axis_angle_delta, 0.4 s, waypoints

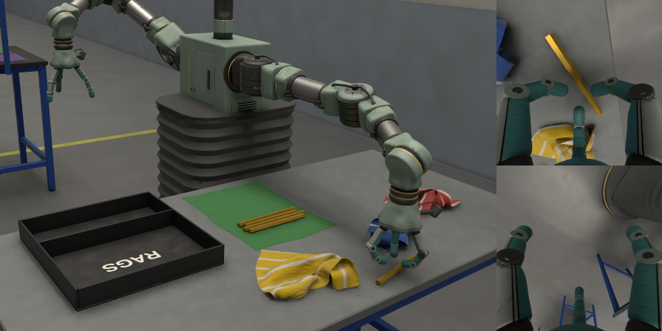R 414 -346 190, 0 0 -100, 0 100 0, 142, tips 0 -82 147, 71 41 147, -71 41 147. L 109 837 26, 0 0 -100, -21 98 0, 37, tips 0 27 133, 22 -13 133, -23 -14 133. Base. Camera 1059 1560 655, -56 -75 -34, -81 58 4

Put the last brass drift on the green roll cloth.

right position: 0.0 0.0 0.0
left position: -0.8 -0.2 -2.7; gripper: 3.7; thumb: 0.0 0.0 0.0; index: 0.0 0.0 0.0; middle: 0.0 0.0 0.0
base: 0.0 0.0 0.0
